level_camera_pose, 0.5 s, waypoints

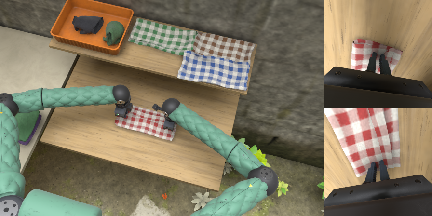R 54 1686 781, 1 100 4, 28 -4 96, 11. L -178 1686 850, 1 100 3, 27 -4 96, 11. Base. Camera 1705, 0 89 46, 100 -1 0
R514921445501600504528496596011 L455921462501600503527496596011 B500500500

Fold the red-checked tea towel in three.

R514922446501600504528496596027 L456922463501600504527496596027
